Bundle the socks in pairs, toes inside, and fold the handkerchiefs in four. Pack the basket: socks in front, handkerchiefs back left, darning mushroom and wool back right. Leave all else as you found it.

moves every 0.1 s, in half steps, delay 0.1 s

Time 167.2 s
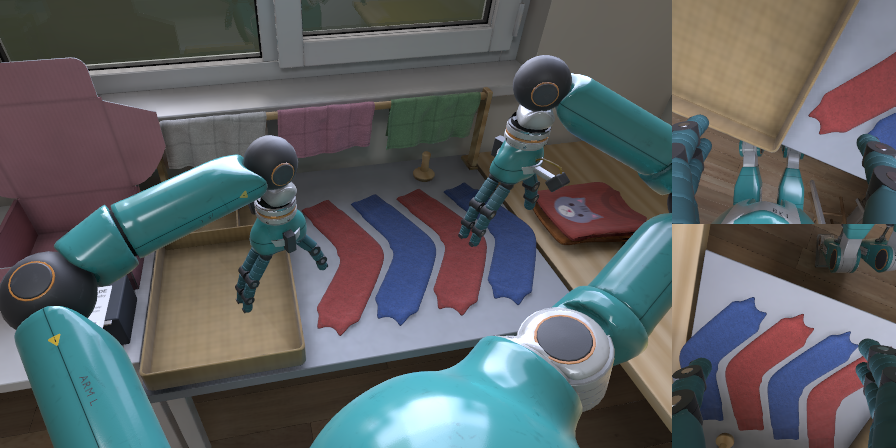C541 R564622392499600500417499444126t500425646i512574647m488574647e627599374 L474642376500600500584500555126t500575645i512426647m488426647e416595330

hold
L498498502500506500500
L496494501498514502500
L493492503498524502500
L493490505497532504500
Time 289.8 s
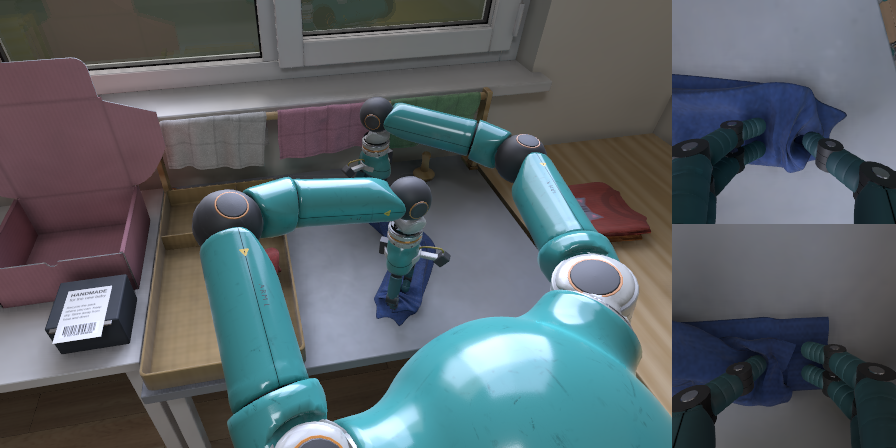C541 R516671466501600500445500583033t500475646i512524647m488524647e584619433 L525672394500600500465500406034t500526645i512475646m488475646e459599364

R497502504t500497500i500503500m500503500 L499500496t500504500i500496500
R497502504t500495500i500506500m500506500 L499500496t500505500i500495500m500495500
R497500504t500497500i500503500m500503500 L499500496m500496500
R497500504t500494500i500506500m500506500 L499500496t500505500i500495500m500495500
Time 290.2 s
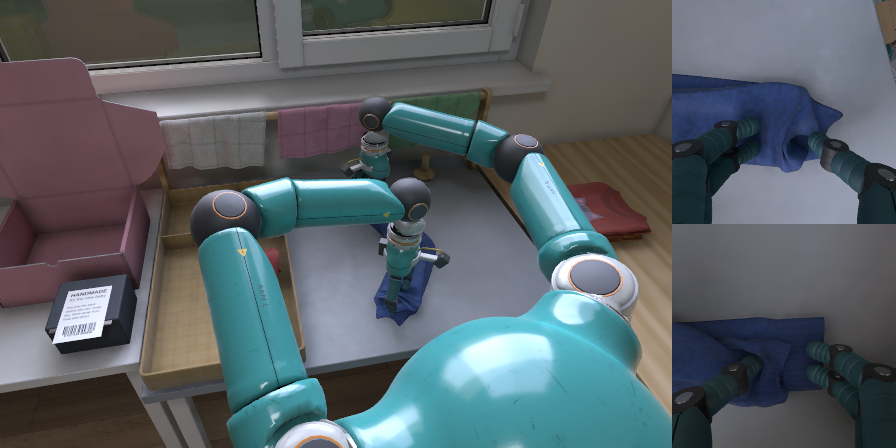C541 R516671467501600500445500583042t500470646i512529647m488529647e583620433 L525672393500600500465500406044t500531645i512470646m488471647e458599363

R497500504 L499500496t500503500
hold
L500498500
R500490500 L500490500
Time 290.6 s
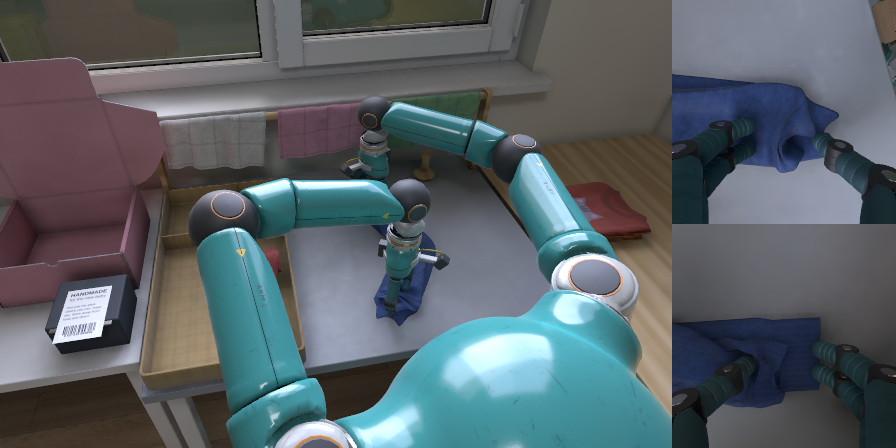C541 R515671467501600500445500583051t500465646i512533647m488533647e582620433 L525672393500600500465500406051t500534645i512467646m488467646e457599363

R500478500 L500480500
R500470500 L500470500e501478492
R500466500 L500464500
R500460500 L500462500
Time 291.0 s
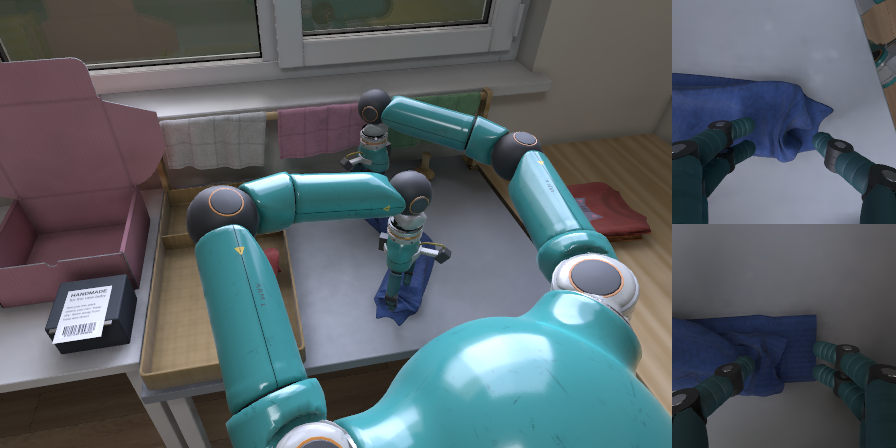C541 R515666467500600500445500583052t500465646i512534647m488534647e581618433 L525667393500600500465500406051t500534645i512466646m488467646e458597362

R500462500 L500462500
R500476500 L500476500
hold
hold
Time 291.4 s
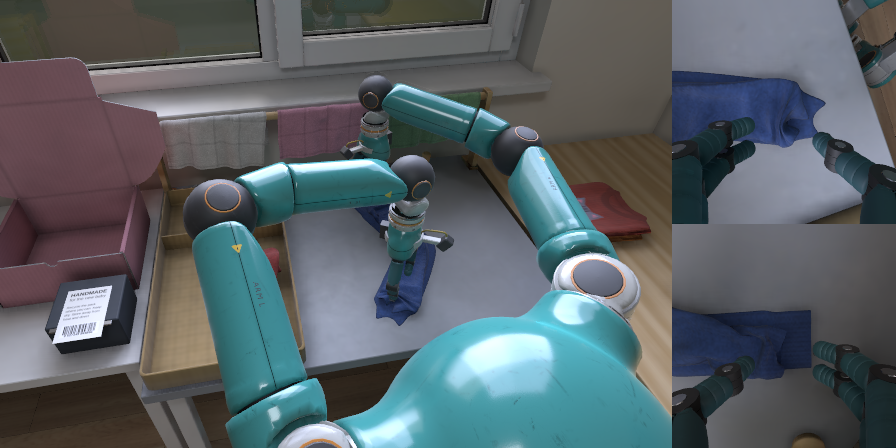C541 R515659467500600500445500583052t500465646i512534647m488534647e580615433 L525660393500600500465500406051t500534645i512466646m488467646e458593361

hold
L502522502
L503544505
L503554505
L503548505
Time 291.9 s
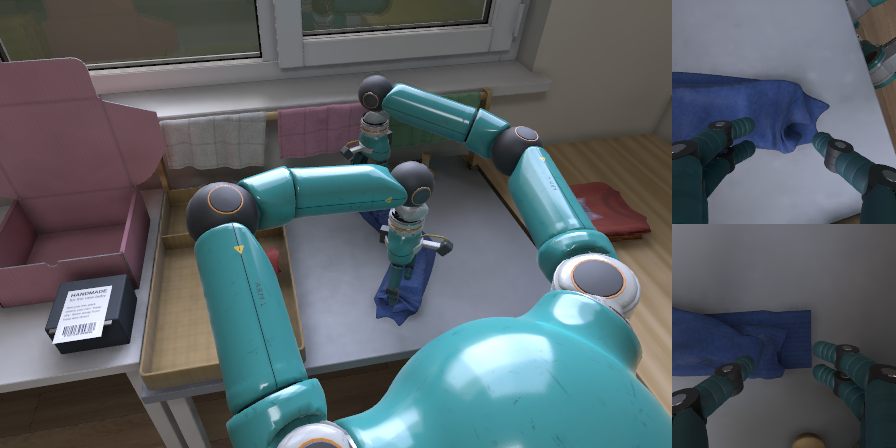C541 R515659467500600500445500583052t500465646i512534647m488534647e580615433 L525665393500600500465499406051t500534645i512466646m488467646e458596362

L502530502
hold
hold
hold
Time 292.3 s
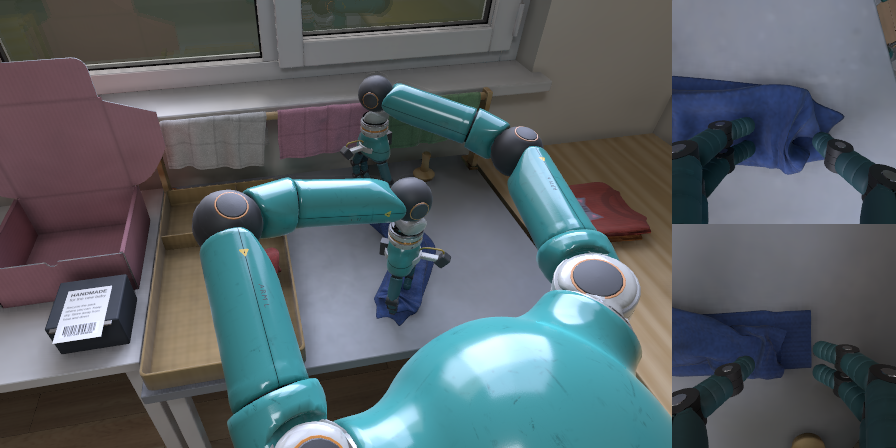C541 R515660467501600500445500583052t500465646i512534647m488534647e580615433 L525672394500600500465500406051t500534645i512466646m488467646e458599364

L500500500
L500502500
L500504500
L500506500
L500508500
L500508500
